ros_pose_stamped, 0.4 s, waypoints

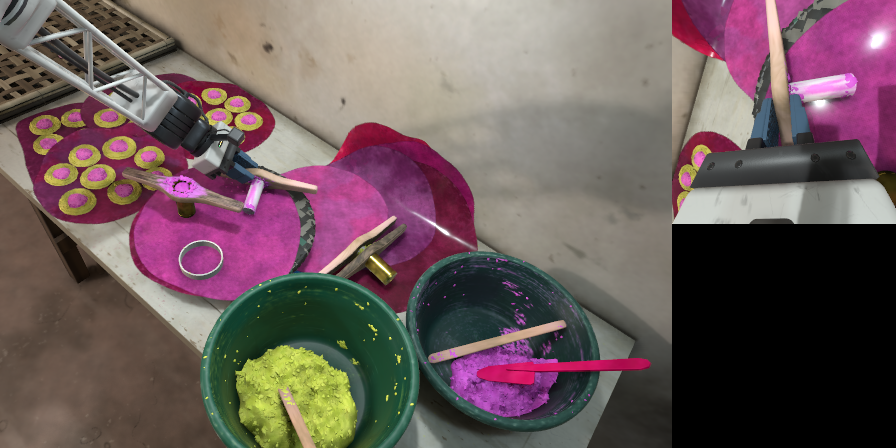R 930 124 88, 45 -59 -67, -87 -47 -18, 18. Camera 415 -435 857, 54 34 -77, 63 -77 10
pose: {position: {x: 0.9302, y: 0.1236, z: 0.0881}, orientation: {x: 0.766, y: -0.500, z: 0.383, w: 0.132}}
gripper: {position: 0.0177}

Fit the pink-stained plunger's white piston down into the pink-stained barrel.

pose: {position: {x: 0.9303, y: 0.1234, z: 0.1581}, orientation: {x: 0.761, y: -0.514, z: 0.388, w: 0.081}}
gripper: {position: 0.0124}
